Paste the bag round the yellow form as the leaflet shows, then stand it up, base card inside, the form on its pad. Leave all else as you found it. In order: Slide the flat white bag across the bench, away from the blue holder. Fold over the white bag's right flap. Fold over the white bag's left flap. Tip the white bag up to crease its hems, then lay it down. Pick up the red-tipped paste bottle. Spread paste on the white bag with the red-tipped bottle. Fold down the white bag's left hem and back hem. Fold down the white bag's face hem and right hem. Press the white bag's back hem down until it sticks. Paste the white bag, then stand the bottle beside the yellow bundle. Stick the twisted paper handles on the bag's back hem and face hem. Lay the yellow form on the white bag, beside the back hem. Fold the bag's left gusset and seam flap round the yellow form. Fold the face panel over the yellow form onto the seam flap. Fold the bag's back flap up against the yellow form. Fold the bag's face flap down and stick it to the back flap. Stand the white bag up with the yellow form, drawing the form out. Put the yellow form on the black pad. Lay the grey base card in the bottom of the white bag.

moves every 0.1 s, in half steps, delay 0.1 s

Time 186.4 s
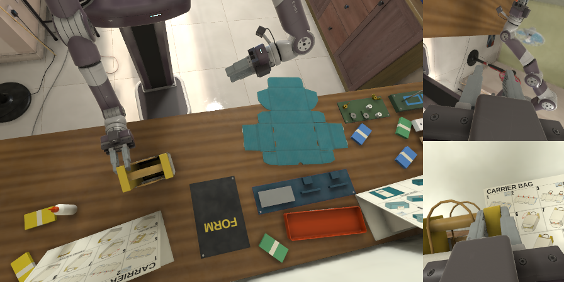C571 R443663286531477408405500468024e410623381 L527643360415547476455412487034e533579414

R478500555476498489500
R479500548478500490500
R481502543479500492500
R487498536482500493500e502520495
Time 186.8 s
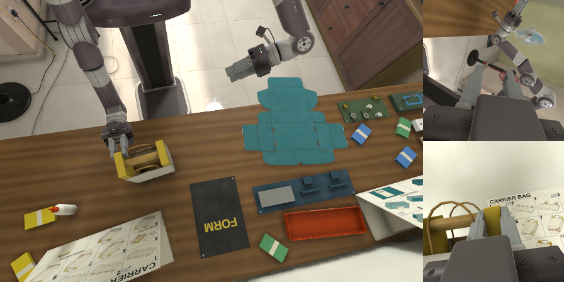C571 R439664297530460413405500468024e409630384 L527642360415547476455412487034e533579414

R492480521489500494500
R495458509
R496444502496500495500
R498444501
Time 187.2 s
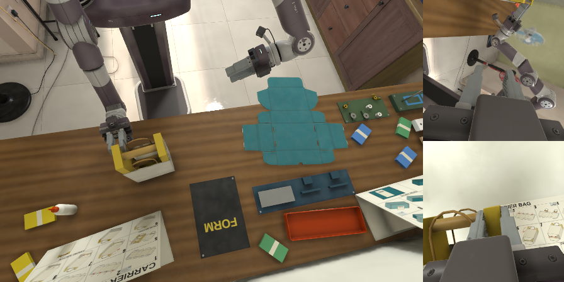C571 R439658300529456415405500467024e409625383 L527643360415547476455412487034e533579414

R498462501
L496498502
hold
hold
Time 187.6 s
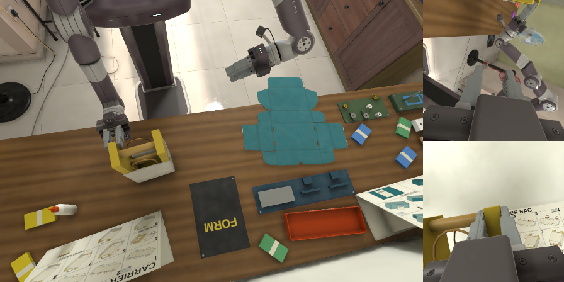C571 R439654300529455416405500467024e409622384 L527643360415547476455412487034e533579414

hold
R497460503
R497426503497500497500
R496410502
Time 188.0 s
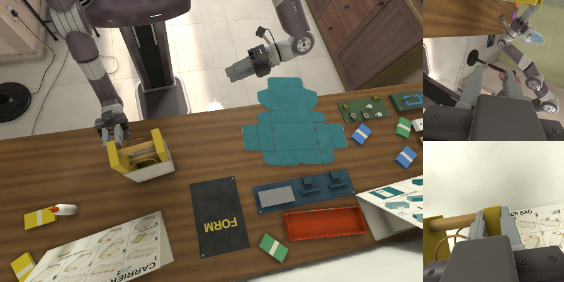C571 R439647300530456415406499467024e409615385 L527643360415547476455412487034e533579414

R496412502e500434504
R498412501e501430502 Le504498494
R498412501
R496416502
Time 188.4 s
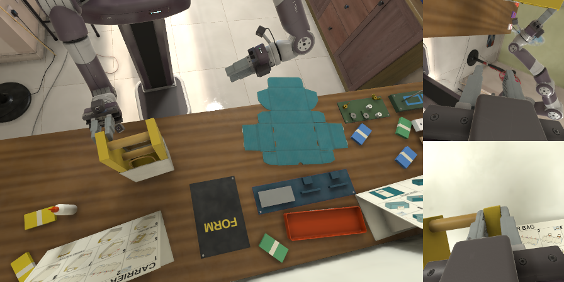C571 R439630300530455416406499467024e408600387 L527643360415547477455412487034e533579413

R495412504
R495410504
R497412503
R498414501
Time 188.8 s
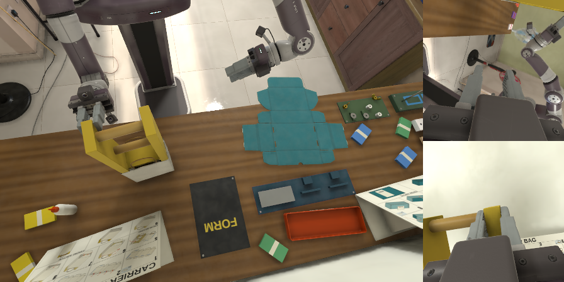C571 R438612300529455416405499467024e406586393 L527643360415547476455412487034e533579413

R496416502
R492414508
R488422518500502496500
R475452539513504499500
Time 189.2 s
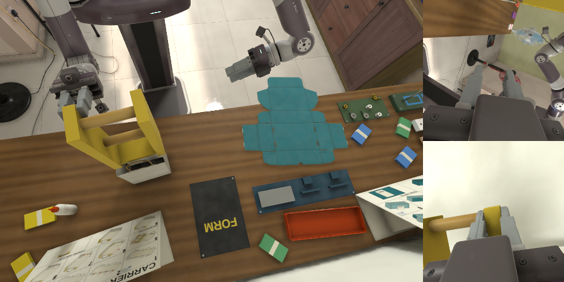C571 R438596302529456415405500468024e403575400 L527643360415547476455412487034e533579413

R463488560524506505500
R454510570528506505500e479422557
R452516571528506505500
R454512570526508504500
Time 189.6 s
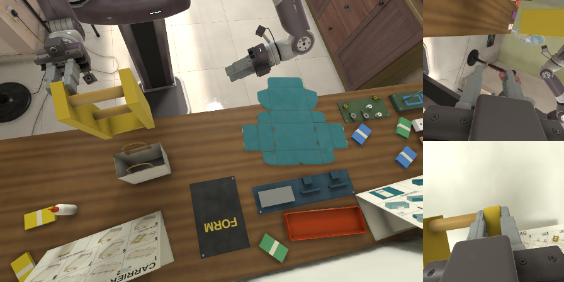C571 R429598317529481406404500471024e398557414 L527642361415547476455412487034e533579414

R457508562521508504500
R472508540512506502500
hold
hold
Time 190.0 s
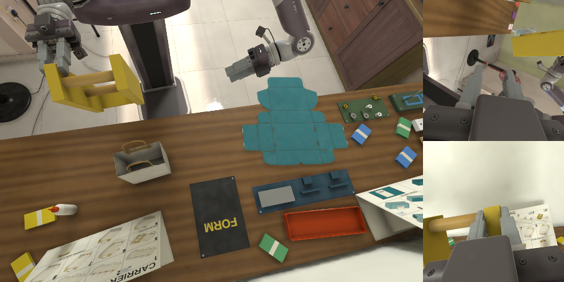C571 R423600325525491404403500475024e396548419 L527642360415547476455412487034e533579413

R500498500501500497500
hold
hold
hold
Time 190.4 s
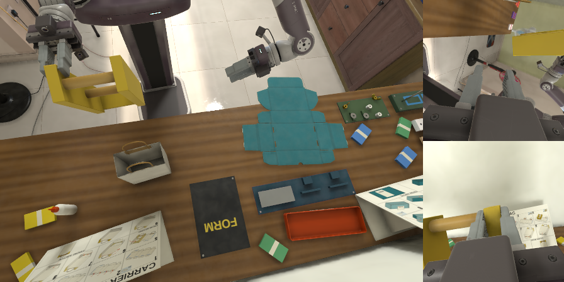C571 R424600325525492404403500475024e396548419 L527643360415547476455412487034e533579414

hold
hold
hold
hold
